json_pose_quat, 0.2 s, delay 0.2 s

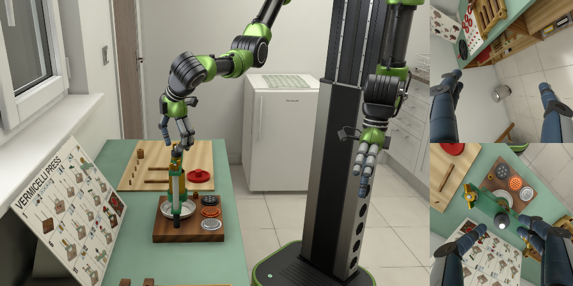R 684 -112 268, -1 3 -100, -8 100 3, 52, tips 0 -34 145, 12 36 146, -12 34 147. L 474 365 258, 67 24 -70, -66 -24 -71, 126, tips 0 75 145, 12 -74 147, -12 -74 147. Base. Camera 1291 731 683, -62 -69 -37, -74 67 1
{"right": {"position": [0.684, -0.112, 0.268], "rotation": [0.002, 0.041, -0.999, -0.015], "gripper": 0.052, "thumb": [0.000, -0.034, 0.145], "index": [0.012, 0.036, 0.146], "middle": [-0.012, 0.034, 0.147]}, "left": {"position": [0.474, 0.365, 0.258], "rotation": [0.317, -0.754, 0.531, -0.221], "gripper": 0.126, "thumb": [0.000, 0.075, 0.145], "index": [0.012, -0.074, 0.147], "middle": [-0.012, -0.074, 0.147]}, "base": [0.000, 0.000, 0.000]}

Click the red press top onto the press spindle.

{"right": {"position": [0.653, -0.136, 0.287], "rotation": [0.004, 0.136, -0.991, -0.015], "gripper": 0.051, "index": [0.012, 0.034, 0.147]}, "left": {"position": [0.473, 0.365, 0.258]}}
